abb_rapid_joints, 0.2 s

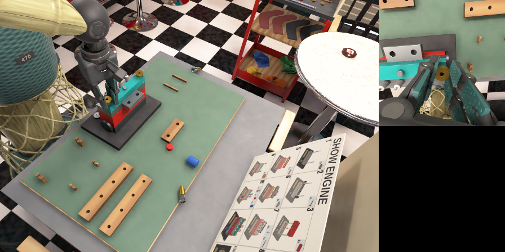R joints 140 22 55 121 128 61 92, 549 17 186, 0 0 -100, -30 -95 0, 21. Torso joints 559. Base. Camera 970 -282 724, -27 54 -80, 82 56 10
MoveAbsJ [139.9,22.1,54.9,121.2,127.5,61.2,91.9], vmax, fine, tool0;
g_MoveTo 20.7;
Set_torso [558.6];
Set_base [0.0,0.0,0.0];

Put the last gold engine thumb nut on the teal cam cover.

MoveAbsJ [143.5,19.2,50.6,121.2,131.6,57.4,111.5], vmax, fine, tool0;
g_MoveTo 0.2;
Set_base [0.0,0.1,0.0];
